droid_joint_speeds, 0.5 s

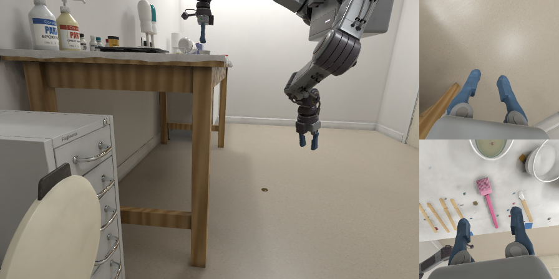R joints 119 -4 26 46 56 -65 -42, 523 -168 881, 0 0 -100, 9 -100 0, 72. L joints 28 37 86 107 53 42 1, 96 109 506, -20 -17 -97, -64 77 0, 30. Torso joints 413. Base. Camera 383 1015 765, 8 -96 -28, -100 -9 3

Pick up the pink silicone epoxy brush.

[-0.12, 0.09, 0.15, 0.11, -0.02, 0.26, 0.03, 0.56, 0.00, 0.00, 0.00, 0.00, 0.00, 0.00, 0.00, 0.58, 0.000, 0.000, 0.000, 0.000]
